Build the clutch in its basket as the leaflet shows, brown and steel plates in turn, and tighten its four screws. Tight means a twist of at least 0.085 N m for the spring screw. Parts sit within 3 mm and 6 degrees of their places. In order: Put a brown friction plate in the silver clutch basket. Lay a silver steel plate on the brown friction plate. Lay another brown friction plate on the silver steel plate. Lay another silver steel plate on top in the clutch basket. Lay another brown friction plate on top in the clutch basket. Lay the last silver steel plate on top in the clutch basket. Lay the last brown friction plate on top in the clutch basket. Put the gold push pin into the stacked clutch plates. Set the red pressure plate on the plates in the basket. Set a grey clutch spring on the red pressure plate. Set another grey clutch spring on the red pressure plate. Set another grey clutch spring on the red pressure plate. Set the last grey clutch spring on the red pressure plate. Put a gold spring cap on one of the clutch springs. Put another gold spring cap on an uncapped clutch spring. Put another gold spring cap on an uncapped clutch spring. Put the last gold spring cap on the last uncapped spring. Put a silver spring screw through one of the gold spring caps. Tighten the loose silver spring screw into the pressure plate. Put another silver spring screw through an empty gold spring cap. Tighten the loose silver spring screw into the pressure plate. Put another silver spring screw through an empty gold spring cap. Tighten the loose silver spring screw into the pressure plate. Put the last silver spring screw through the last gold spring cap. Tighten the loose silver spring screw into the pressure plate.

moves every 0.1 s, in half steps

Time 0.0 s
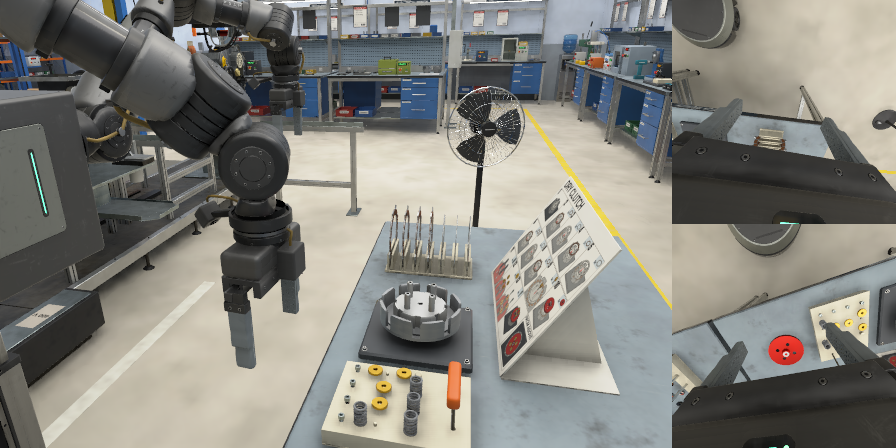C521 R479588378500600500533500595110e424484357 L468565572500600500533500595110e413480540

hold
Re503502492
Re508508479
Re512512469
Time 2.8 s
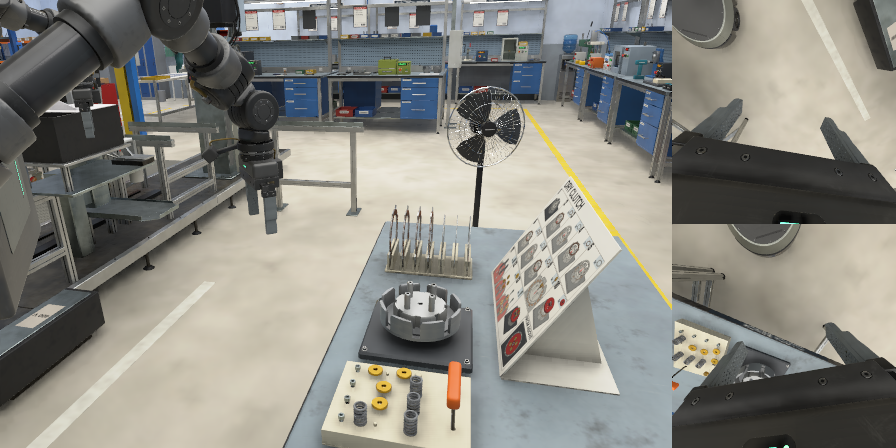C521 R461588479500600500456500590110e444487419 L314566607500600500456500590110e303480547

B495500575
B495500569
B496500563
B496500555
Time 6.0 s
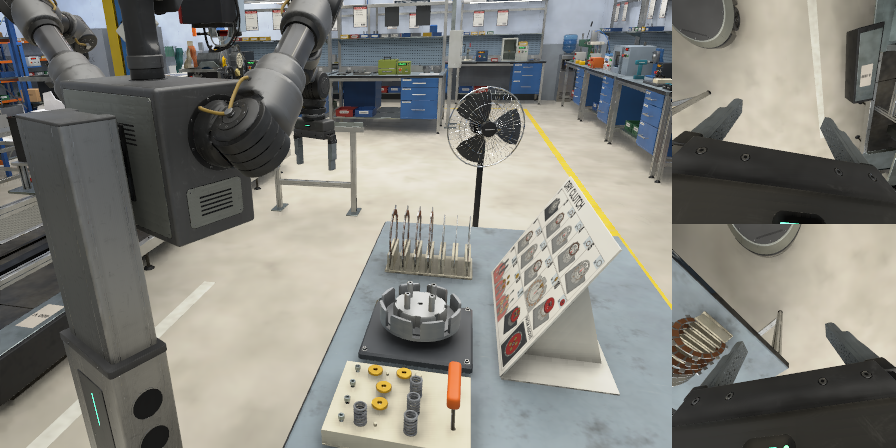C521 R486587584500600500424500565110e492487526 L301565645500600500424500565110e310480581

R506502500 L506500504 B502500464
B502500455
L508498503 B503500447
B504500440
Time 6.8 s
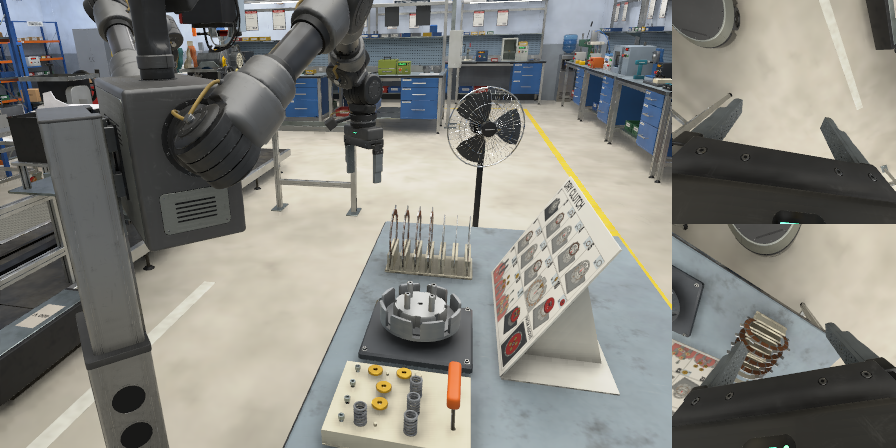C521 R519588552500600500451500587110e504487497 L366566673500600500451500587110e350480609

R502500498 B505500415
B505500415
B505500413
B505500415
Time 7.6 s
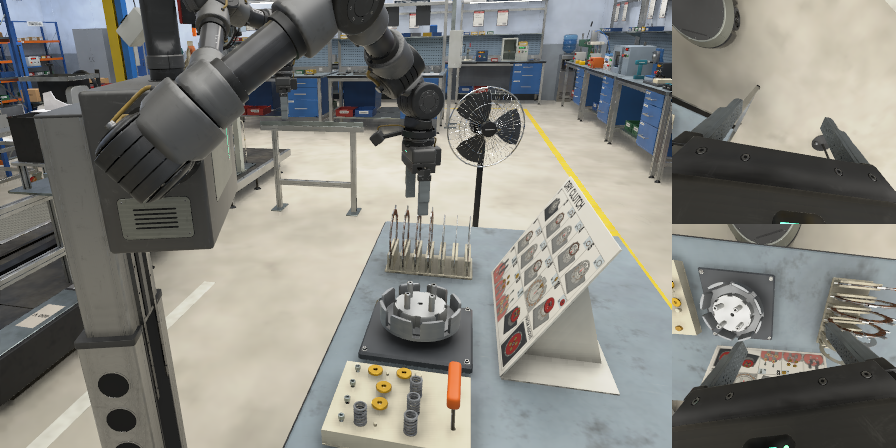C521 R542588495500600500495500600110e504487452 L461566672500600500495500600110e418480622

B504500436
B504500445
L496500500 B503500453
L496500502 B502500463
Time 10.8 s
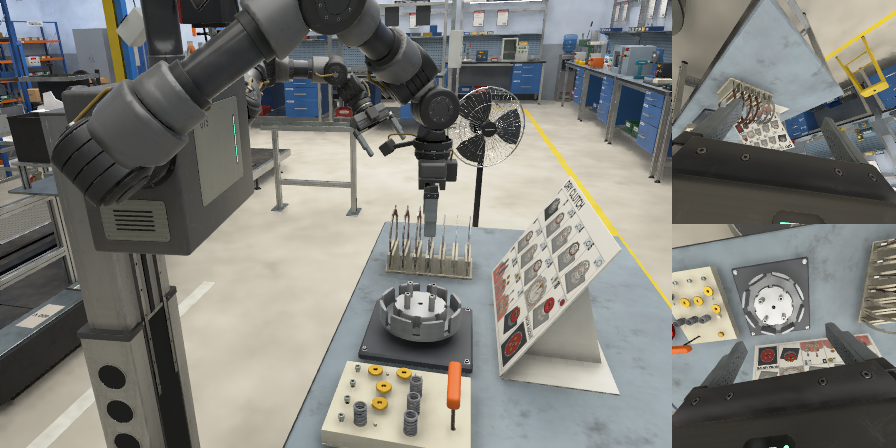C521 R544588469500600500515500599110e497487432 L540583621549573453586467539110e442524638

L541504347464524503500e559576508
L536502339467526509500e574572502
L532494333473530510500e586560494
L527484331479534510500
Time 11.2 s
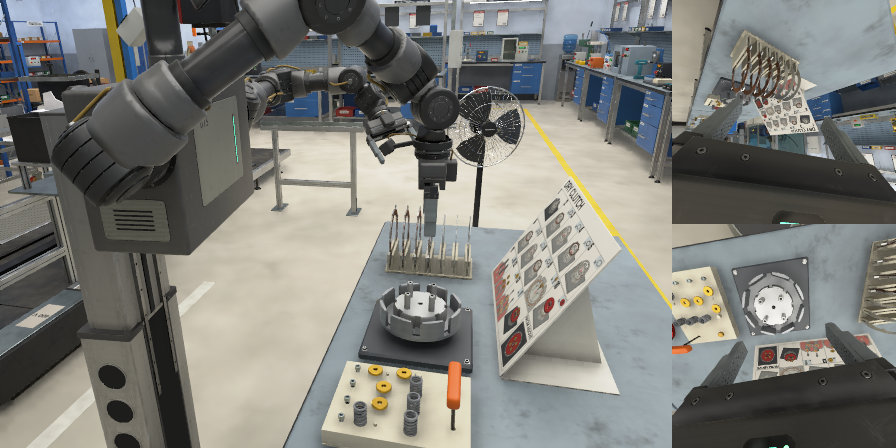C521 R544588470500600500515500599110e496487432 L547583591535564431593479529110e455537639

Re500502500 L518474332485534509500e601532478
L508464339491536511500e604516472
L499458348499536510500e604496464
L489466356509536509500e605482458
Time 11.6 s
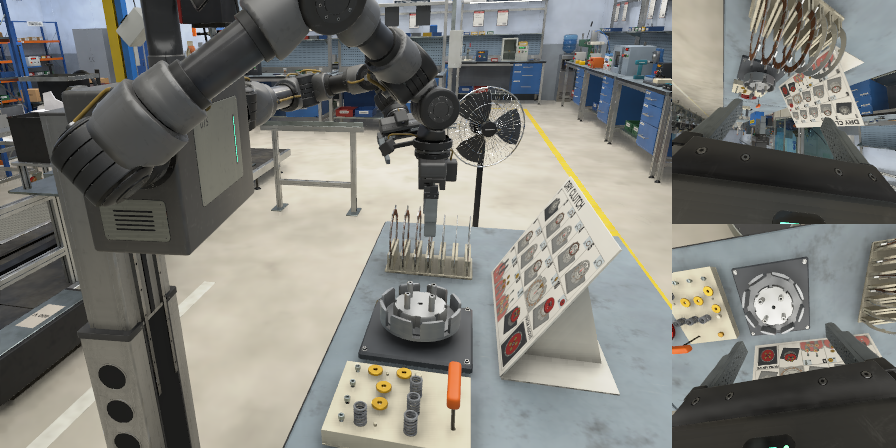C521 R544588470500600500515500599110e497487432 L548577561514562423599486507110e474541634

L481484375519532511500e599470452
L474500396527530510500e591454451
L472510416533526510500e582442448
L469512438536524505500e568428447
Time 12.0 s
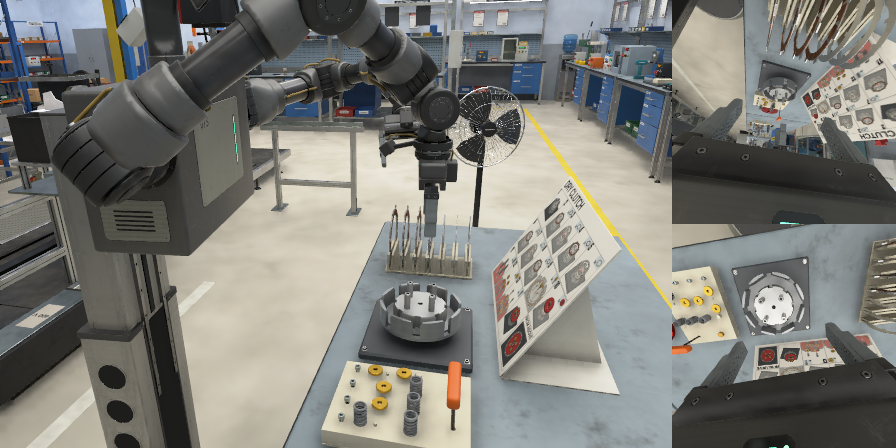C521 R544588469500600500515500599110e497487432 L543577542497575434599493487110e491533624

L471512458540520503500e560428445
L474508476542516501500e548422446
L477506492544512499500e538420447
L482500505542508497500e526416448
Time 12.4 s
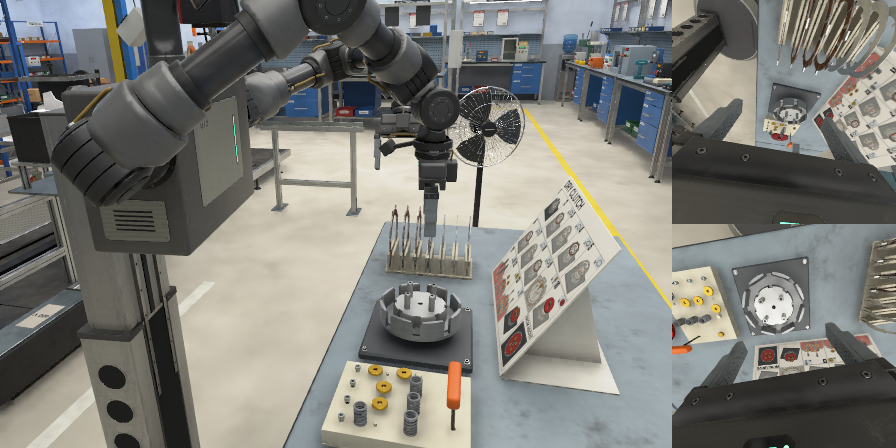C521 R544588469500600500515500599110e497487432 L538579538491590458597498476110e501519614

L485496515542506495500e517420453
L490492523540504493500e511424455
L492490529536502493500e503430460
L494486531532500494500e497436464
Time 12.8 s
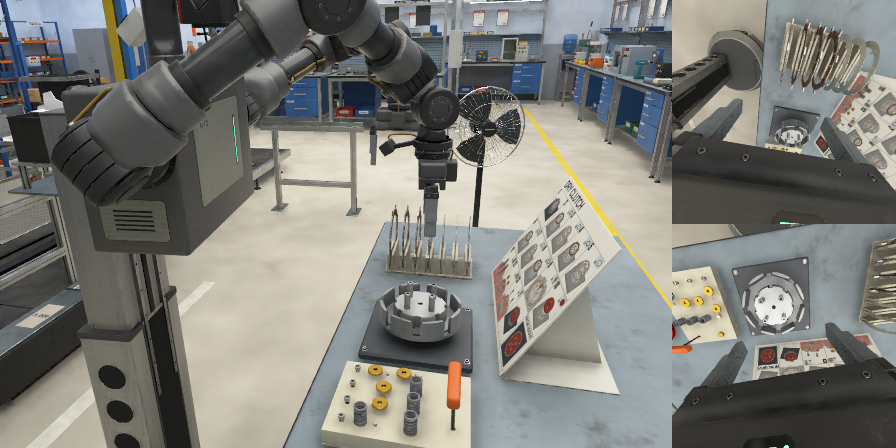C521 R544588469500600500515500599110e497487432 L537577543495598481596500474110e503505606

L496486530528498494500e496444468
L498486528526498494500e496452470
L498486526522498494500e494460476
L498490522516498495500e493470482
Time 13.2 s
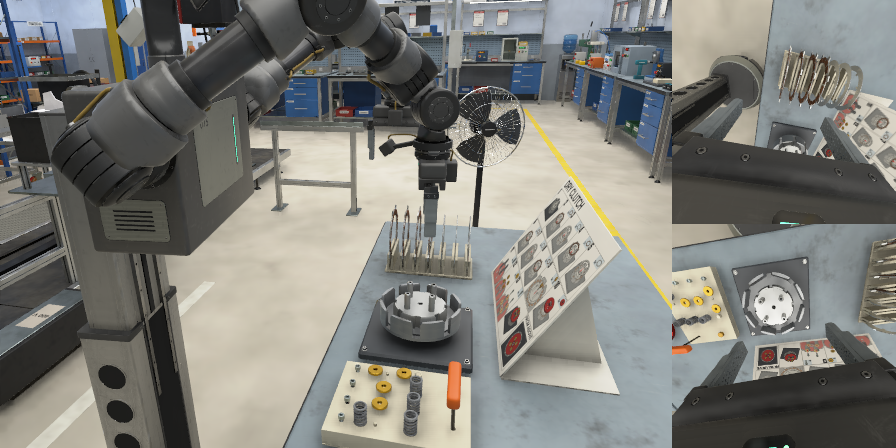C521 R544588469500600500515500599110e497487432 L536575548499600496597500475110e502496601

L499490514510498497500e493478488
L499496508506500498500
hold
L500500500
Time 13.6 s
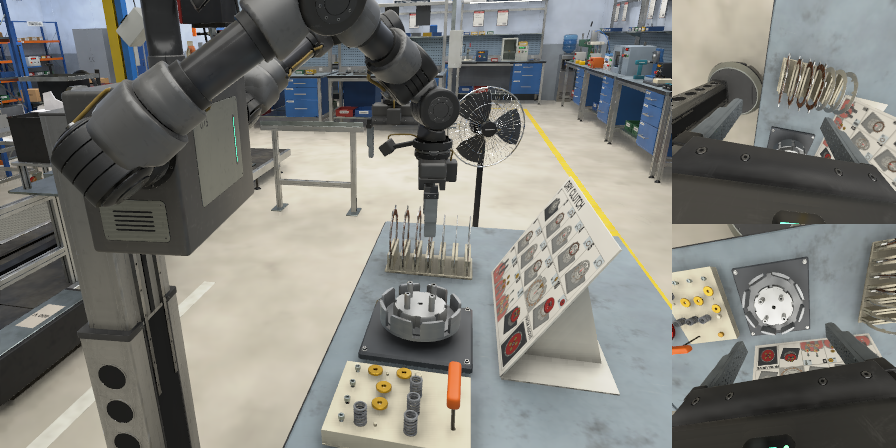C521 R544588469500600500515500599110e497487432 L536574550500600500597500475110e501493599

hold
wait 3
R500498500500512500464 L500518500500500500460
R500498500500530500500 L500544500500500500460
R500496502500558500500 L500594500500500502460
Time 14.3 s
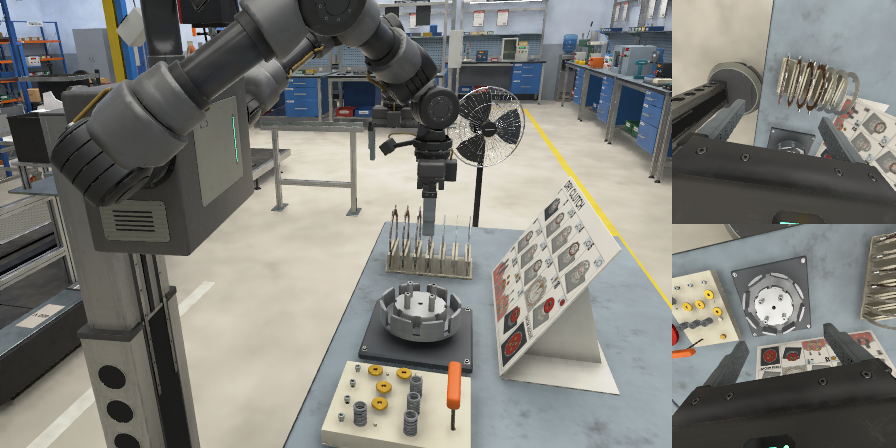C521 R544587469500600500523500597098e497487432 L536577550500600500597500475096e502495599

R500496502500582500500e518520477 L500630500500498502460e542566501
R500496502500600500500 L500622500500498500460
R502494502500608500500 L500586500500500500460
R500494502500612500500 L500540498500500498461
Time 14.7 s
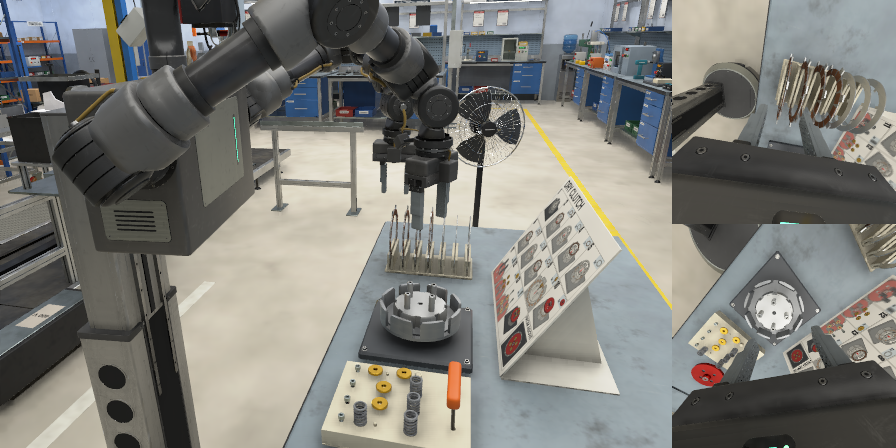C521 R544587470500600500573500568074e500491428 L536598550499600500597501476038e509505599

R496492502500612500500 L496514500
R496492500500612500500
R498492502500612500500
R500494502500612500500
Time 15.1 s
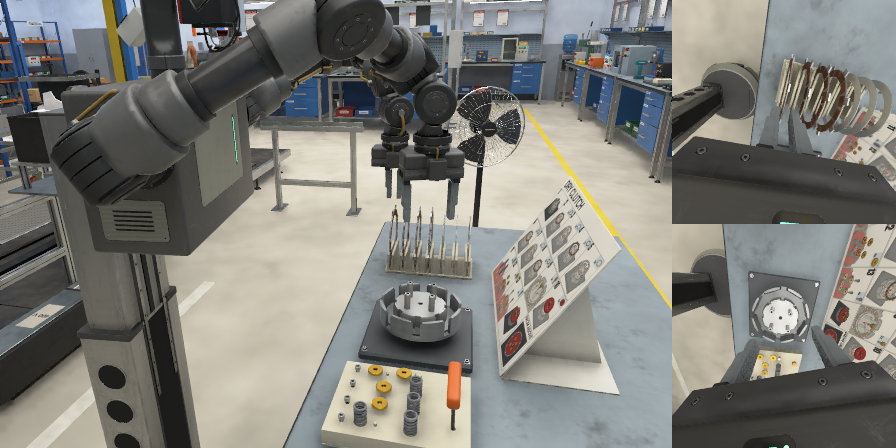C521 R543585470500600500600500502074e502495425 L536600550500600500597500476014e510507599

R502494502500612500500
R500494500500614500500
R500494502500614500500e508514497
R500494502500612500500
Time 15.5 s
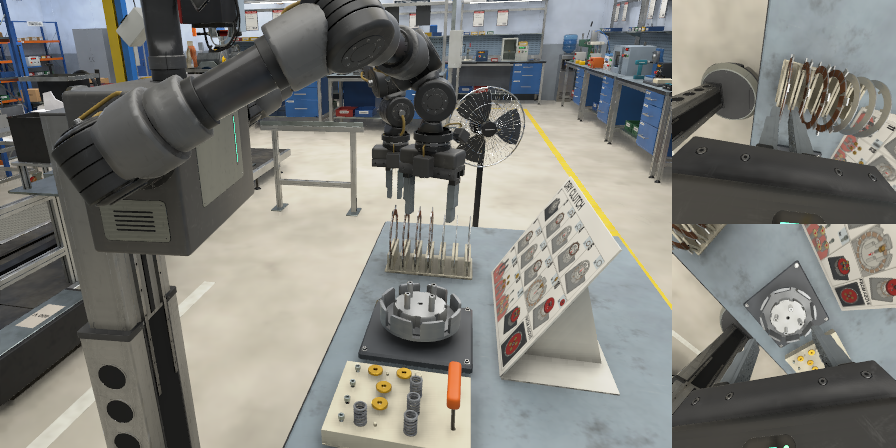C521 R544584470500600500575500434074e505499423 L536600550500600500597500476014e510507599

R500494502498610500500e504508502
R498494502500612500500e500500502
R500494502500612500500e496494504
R500492502500614500500e496494504
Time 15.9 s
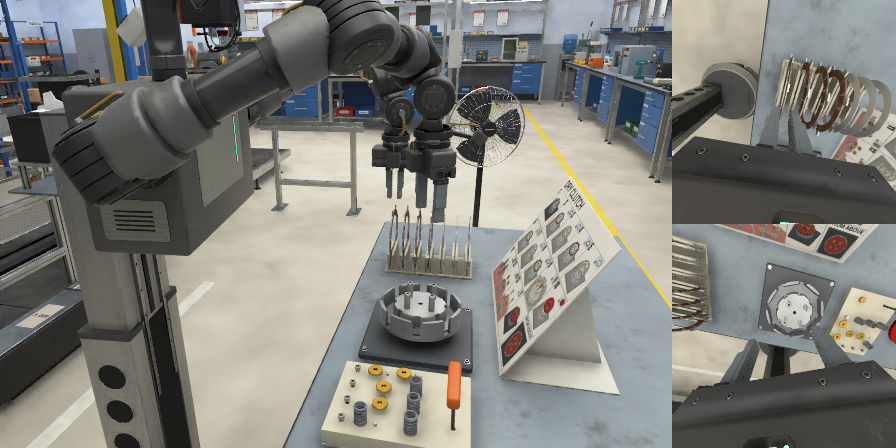C521 R544583471500600500512500401074e505499423 L536600550500600500597500476014e510507599

R498492502500612502500e498496502
R498496504508614503500e503502482
R498502506517612509500
R499506508531608518500
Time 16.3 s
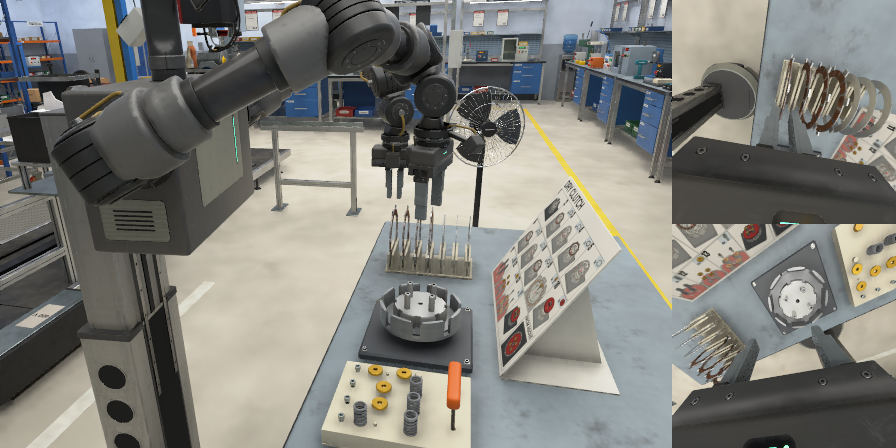C521 R544582472499600505442504418074e506500420 L536600550500600500597500476014e510507599

R499508512546604525500
R499512512557596534500
R497512514561582540500
R497510514563556537500
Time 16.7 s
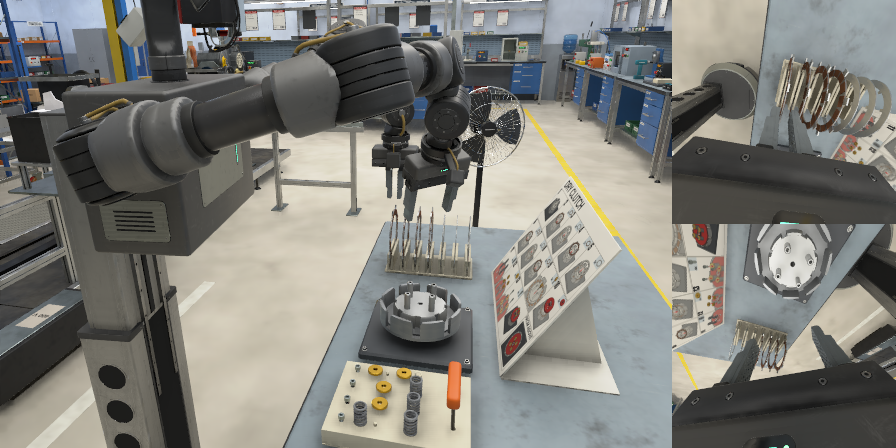C521 R543584474494592540405506471074e510517397 L536600550500600500597500476014e509507599

R497508514560532528500
R499506512549514516500
R499504508535504507500
R498502504518500503500
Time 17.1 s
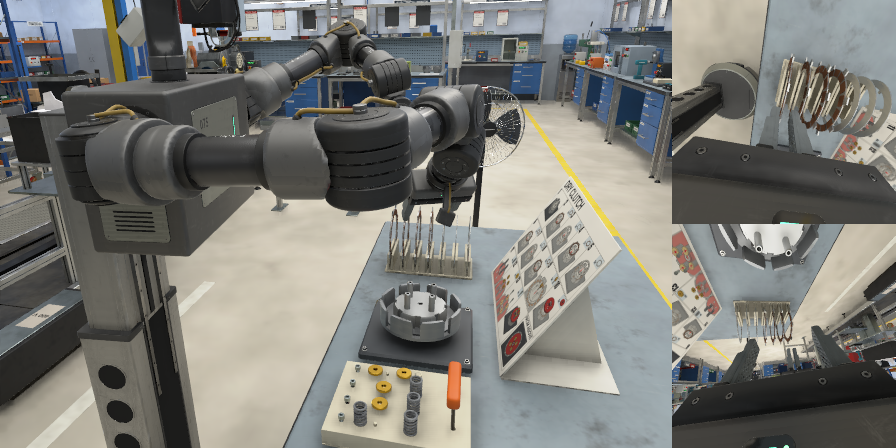C521 R543586476490573568401500486074e508535382 L536600550500600500597500476014e509507599

hold
hold
hold
hold
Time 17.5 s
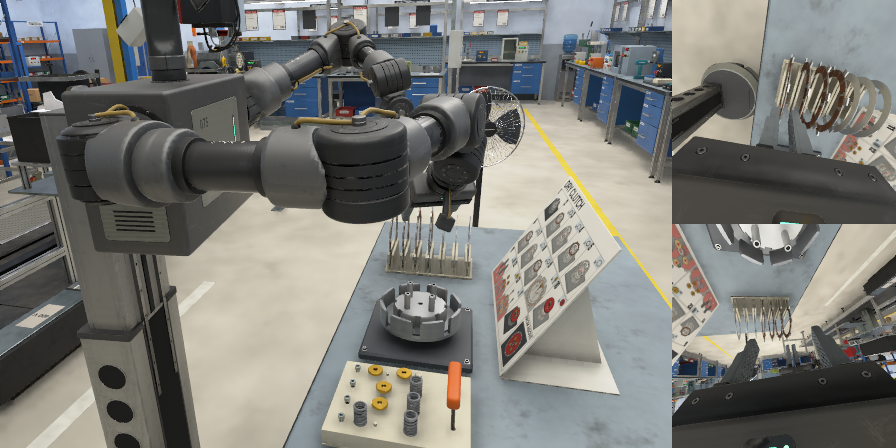C521 R543586477490571570401500486074e508537381 L536600550500600500597500476014e509507599

R500500500 L500506500
L500516500500502500500
L500528502
L498538502
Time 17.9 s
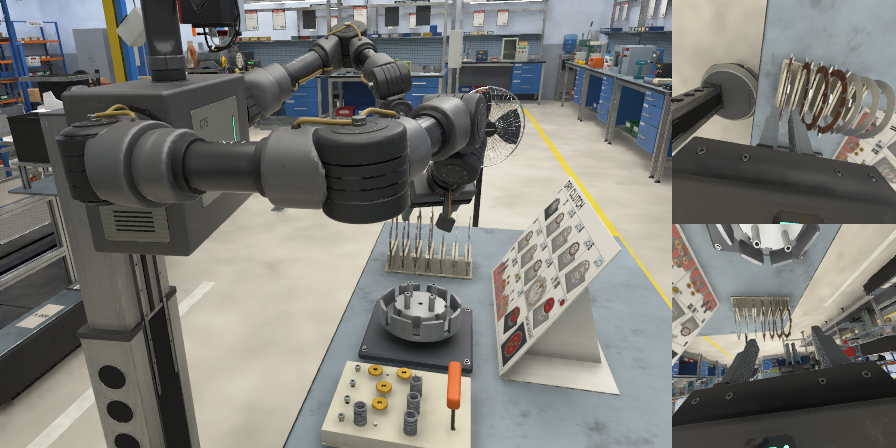C521 R543586477490571570401500486074e508537381 L536603550500600500597500475014e510508599

L500542500
L498542500e514542505
L500532498
L498524500
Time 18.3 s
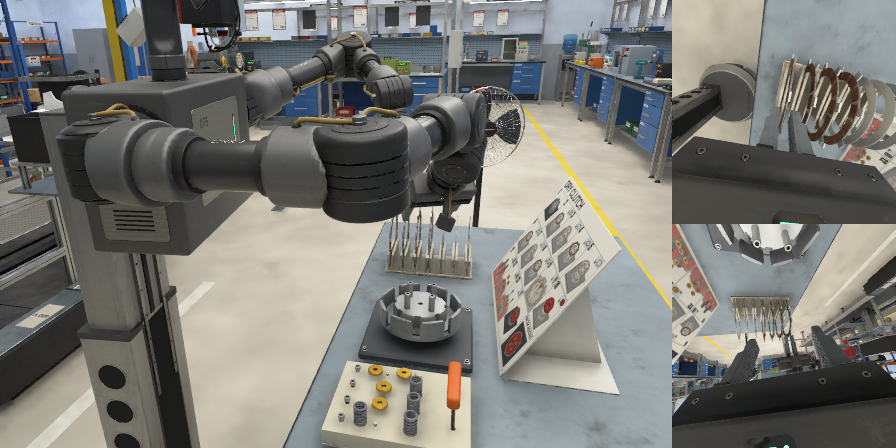C521 R543586477490571570401500486074e508536381 L536610550500600500597500475014e513515600

hold
L500504500500500500486
hold
hold
